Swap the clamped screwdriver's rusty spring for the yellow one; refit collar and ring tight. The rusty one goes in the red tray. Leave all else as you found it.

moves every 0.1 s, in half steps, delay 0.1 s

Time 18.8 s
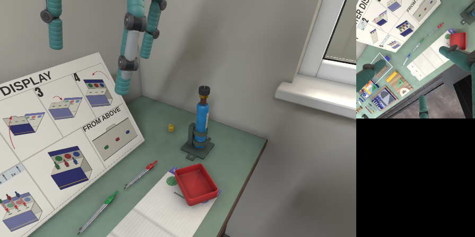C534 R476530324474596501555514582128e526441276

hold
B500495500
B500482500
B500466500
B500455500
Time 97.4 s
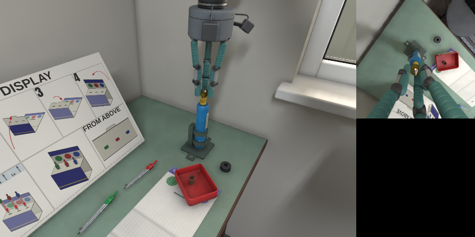C534 R518570384500600500577500437022e540459343

R497500501500536500500
R499504502502524501500
R499508502502510501500
R499508502
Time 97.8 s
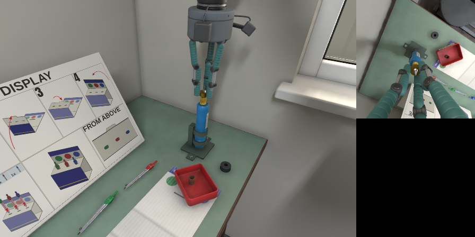C534 R518570383500600500563500422022e539459343

R499508502
R499506502
hold
hold
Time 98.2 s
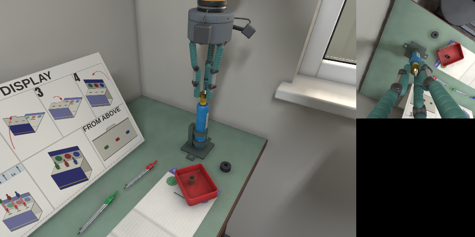C534 R518571384500600500563500422022e539460344

R499502502
hold
hold
hold
R500500500
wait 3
R499500502500500500513
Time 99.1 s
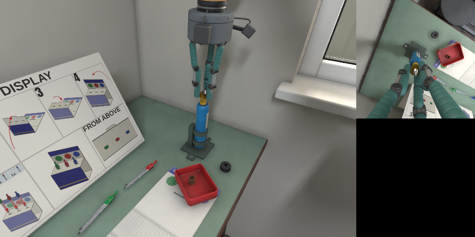C534 R518571383500600500563500422022e539460343

hold
hold
hold
R501500498
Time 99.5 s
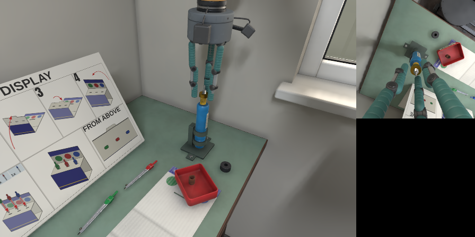C534 R518571384500600500563500422036e539460343

R501486498500498500500
R500470500500492500500
R503446497500486500500
R508430490498480499503
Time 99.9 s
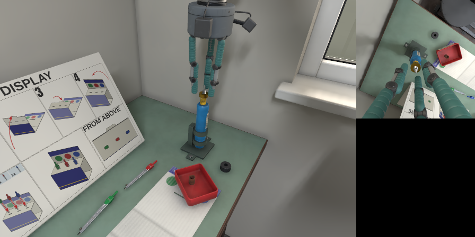C534 R518567383500600500566500425036e540458342

R528446463498476499500
R551478436500474500504
R563506421500474500500
R563524421498474499503
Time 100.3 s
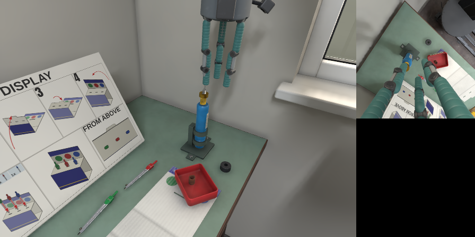C534 R526558374500600501578501438040e546449333

R548554439498472499500
R531582462499470497500
R515600482499472497500
R505604493498474499503
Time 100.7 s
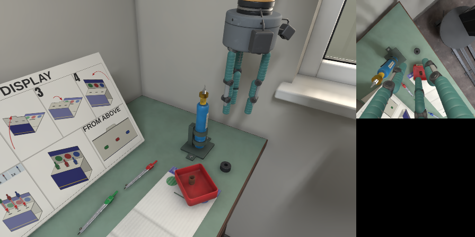C534 R535571363500600501590500456043e549447331

R501606498500478500500
R500604500500480500500
R498602499
R497594501502496501500
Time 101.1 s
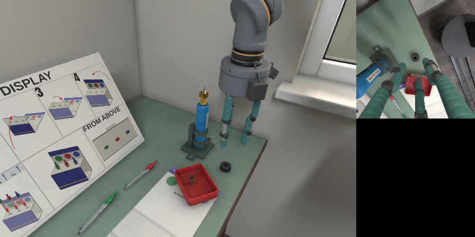C534 R535595362501600499596499471046e542461347

R497572501
R498546499
R500522500
Re504508484
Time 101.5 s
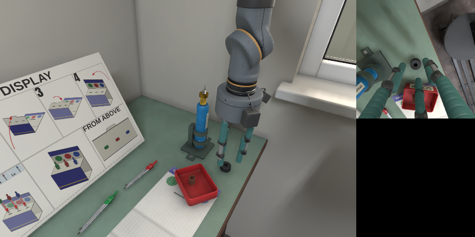C534 R535609362500600500596500472046e538475356

Re505502481
Re505502481
hold
hold
R498518499500500500494
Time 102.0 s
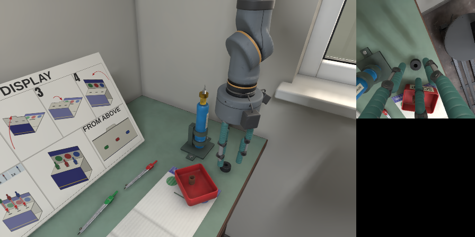C534 R535609362500600500596500472046e538476357

R498538499
R497544501
R500538500
R500522500499500502500
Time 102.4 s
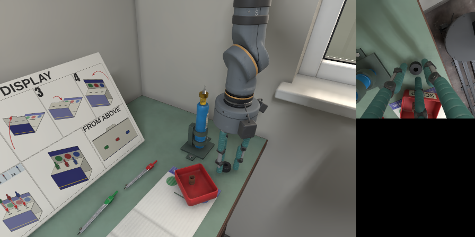C534 R535616362500600500596500472040e536482359

hold
R500502500500500500500
R500502500500500500478
hold
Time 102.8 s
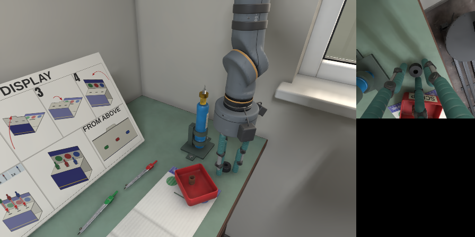C534 R535618362500600500596500472040e536485360

hold
hold
hold
hold
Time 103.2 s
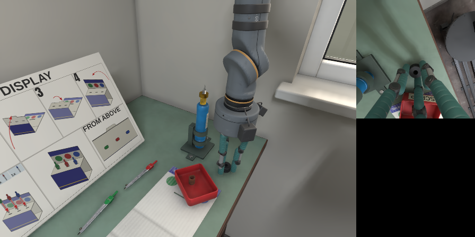C534 R535618362500600500596500472027e536485360

hold
hold
hold
hold
R499484502
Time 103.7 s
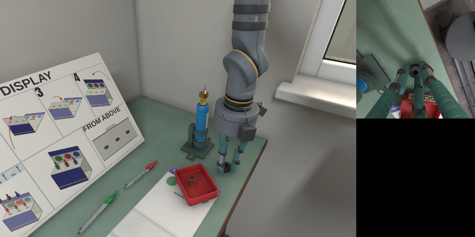C534 R535618362500600500596500472027e536485360

R499468502
R501462498
R501464498
R500464500
